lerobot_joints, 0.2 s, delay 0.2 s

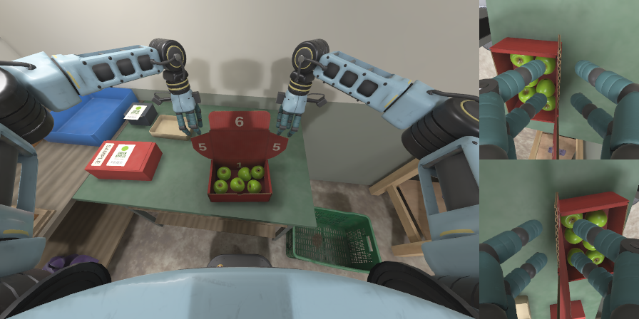R joints 90 33 -86 76 -82 96 51, 532 -156 245, -12 9 -99, -99 11 13, 27, tips 18 -23 131, 19 20 131, -19 20 131, -19 -20 131. L joints 105 30 -110 74 -65 85 42, 537 158 245, -13 -9 -99, 99 4 -13, 26, tips 19 22 131, 19 -20 131, -19 -20 131, -19 20 131. Torso joints 770. Base. Head 0 55. Camera 127 0 639, 57 0 -82, 0 -100 0
{"right_j1.pos": 90.4, "right_j2.pos": 33.0, "right_j3.pos": -85.8, "right_j4.pos": 76.3, "right_j5.pos": -82.4, "right_j6.pos": 96.0, "right_j7.pos": 50.7, "right_grip.pos": 24, "right_thumb_x.pos": 18.5, "right_thumb_y.pos": -22.7, "right_thumb_z.pos": 130.8, "right_index_x.pos": 18.6, "right_index_y.pos": 20.4, "right_index_z.pos": 130.7, "right_middle_x.pos": -18.6, "right_middle_y.pos": 20.0, "right_middle_z.pos": 130.8, "right_ring_x.pos": -18.6, "right_ring_y.pos": -20.3, "right_ring_z.pos": 130.8, "left_j1.pos": 105.4, "left_j2.pos": 30.4, "left_j3.pos": -109.7, "left_j4.pos": 74.1, "left_j5.pos": -65.4, "left_j6.pos": 85.1, "left_j7.pos": 42.0, "left_grip.pos": 23, "left_thumb_x.pos": 18.5, "left_thumb_y.pos": 21.9, "left_thumb_z.pos": 131.3, "left_index_x.pos": 18.6, "left_index_y.pos": -20.2, "left_index_z.pos": 130.8, "left_middle_x.pos": -18.6, "left_middle_y.pos": -20.2, "left_middle_z.pos": 130.5, "left_ring_x.pos": -18.6, "left_ring_y.pos": 19.9, "left_ring_z.pos": 130.8, "t1.pos": 770.2, "forward.pos": 0.0, "left.pos": 0.0, "turn_left.pos": 0.0, "pan.pos": -0.1, "tilt.pos": 54.9}

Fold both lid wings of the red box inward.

{"right_j1.pos": 89.0, "right_j2.pos": 33.2, "right_j3.pos": -86.4, "right_j4.pos": 76.8, "right_j5.pos": -83.1, "right_j6.pos": 94.6, "right_j7.pos": 50.3, "right_grip.pos": 18, "right_thumb_x.pos": 18.5, "right_thumb_y.pos": -17.0, "right_thumb_z.pos": 129.8, "right_index_x.pos": 18.6, "right_index_y.pos": 14.8, "right_index_z.pos": 129.0, "right_middle_x.pos": -18.6, "right_middle_y.pos": 13.6, "right_middle_z.pos": 129.0, "right_ring_x.pos": -18.6, "right_ring_y.pos": -14.3, "right_ring_z.pos": 129.0, "left_j1.pos": 104.1, "left_j2.pos": 30.5, "left_j3.pos": -110.2, "left_j4.pos": 75.0, "left_j5.pos": -66.2, "left_j6.pos": 83.5, "left_j7.pos": 42.0, "left_grip.pos": 17, "left_thumb_x.pos": 18.5, "left_thumb_y.pos": 17.0, "left_thumb_z.pos": 129.9, "left_index_x.pos": 18.6, "left_index_y.pos": -14.3, "left_index_z.pos": 129.2, "left_middle_x.pos": -18.6, "left_middle_y.pos": -15.1, "left_middle_z.pos": 128.9, "left_ring_x.pos": -18.6, "left_ring_y.pos": 14.6, "left_ring_z.pos": 128.9, "t1.pos": 770.0, "forward.pos": 0.0, "left.pos": 0.0, "turn_left.pos": 0.0, "pan.pos": -0.2, "tilt.pos": 54.9}
